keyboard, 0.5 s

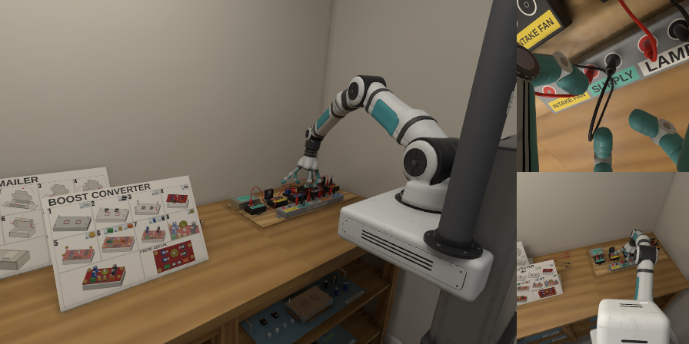R 237 441 1297, -14 99 -6, 67 5 -74, 47, tips 0 -32 134, 113 -37 129, 19 26 133, -18 26 133, -113 -36 129. Base. Camera 570, 1 28 96, 100 -4 0

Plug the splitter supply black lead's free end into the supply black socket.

> r1
